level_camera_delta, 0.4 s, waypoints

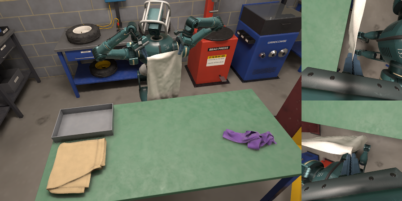R -64 650 1130, 35 94 1, -82 31 -49, 2. L 167 651 1160, -33 94 -5, -12 1 99, 2. Base. Camera 1823, -3 69 73, 100 5 0

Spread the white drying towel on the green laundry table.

R500527499500500502498 L501527500500500498498 B500500500
